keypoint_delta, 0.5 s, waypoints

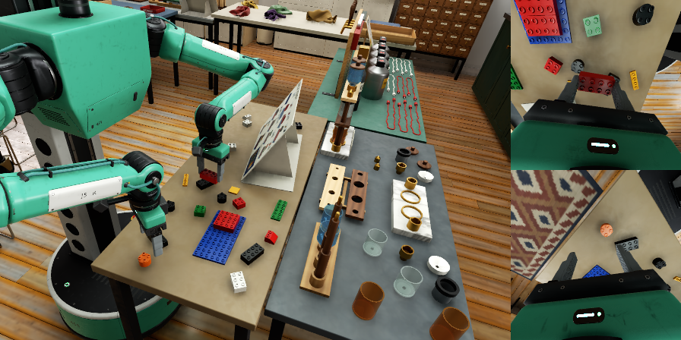R -209 642 558, -1 100 -1, -58 0 82, 77. L -95 662 864, 0 100 1, -88 -1 47, 62. Base. Camera 1475, 5 59 81, 100 -8 0

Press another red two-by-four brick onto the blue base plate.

R500500499 L544506335505500484497499515 B500500500
